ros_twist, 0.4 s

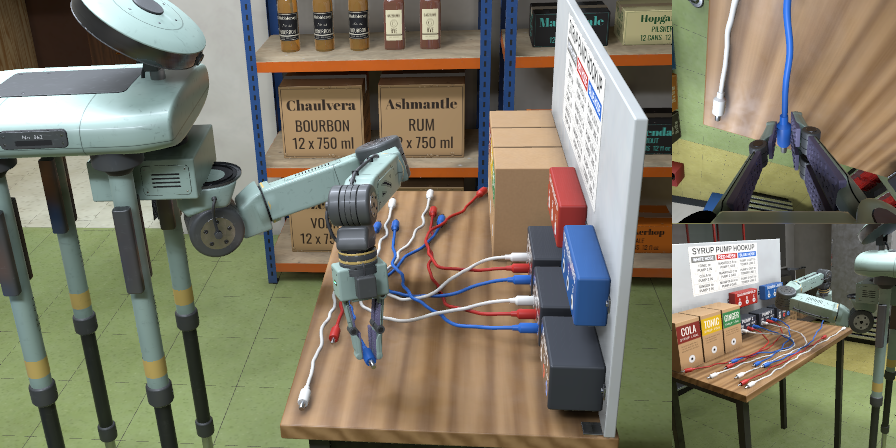R 533 -322 85, 5 -20 -98, 96 28 -1, 17. Base. Camera 581 -1541 889, -6 90 -42, 100 5 -5

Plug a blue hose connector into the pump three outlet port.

twist: {linear: {x: 0.121, y: -0.042, z: 0.022}, angular: {x: 0.01, y: 0.00, z: 0.72}}
gripper: {position: 0.000}
cmd_vel: {linear: {x: 0.000, y: 0.000}, angular: {z: 0.000}}
